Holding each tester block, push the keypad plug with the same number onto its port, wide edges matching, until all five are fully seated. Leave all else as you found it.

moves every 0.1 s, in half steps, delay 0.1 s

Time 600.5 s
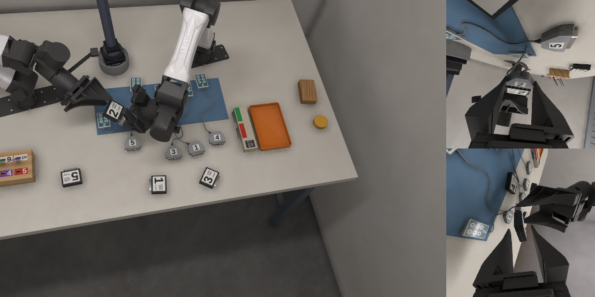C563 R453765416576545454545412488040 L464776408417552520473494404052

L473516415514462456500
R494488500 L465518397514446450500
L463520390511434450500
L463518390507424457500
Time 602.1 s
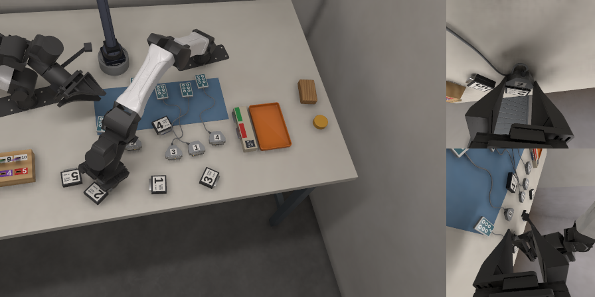C563 R450764417576546454546412488040 L452791362467584456579498438052

hold
L497516497
hold
hold
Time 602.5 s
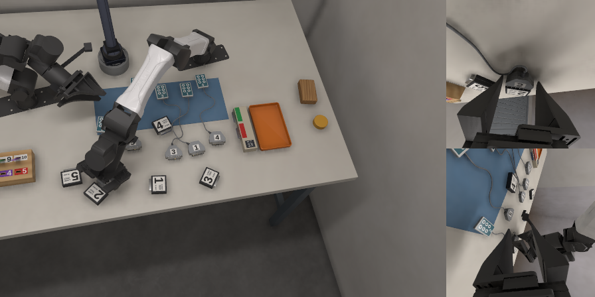C563 R450764417576546454546412488040 L453792362467584457579499438065

hold
R514502497498508496500 L498480496497500500500
R531518493498514490500 L500450497497498503500
R556534492497526483500 L504430504500494503500
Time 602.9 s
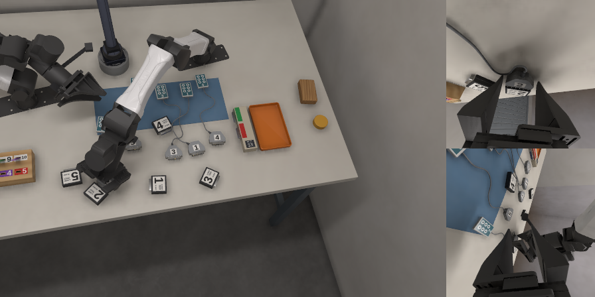C563 R451764417576544452544411488040 L453791362467584456579499438065

R570548492496536477500 L510418515507488504503
R569548496495536476500 L525418537519474506500
R555540499495532476500 L545428561531460507500
R531526499497520483500 L564454584546444507500
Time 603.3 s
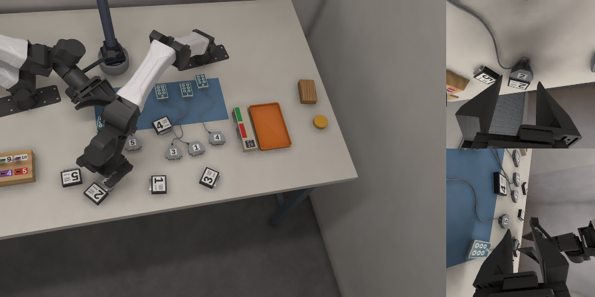C563 R462769416570533437529406483040 L456783367471588462584505446068

L573474598554434504503
R503508500 L578486607557428501500
L578490616559426498500
L577488617558424496500
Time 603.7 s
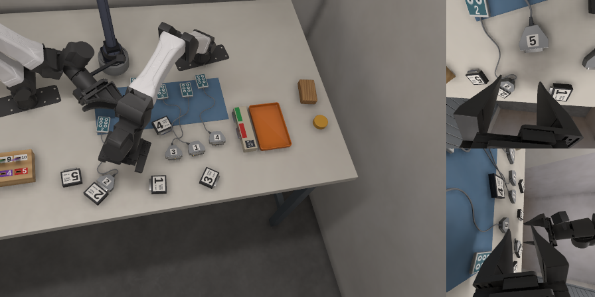C563 R465771416568529433523404482040 L468780383481596482597517484071

L574486617555424494500
L572486616551426490500
L569488611546434488500
L563502594532450492500
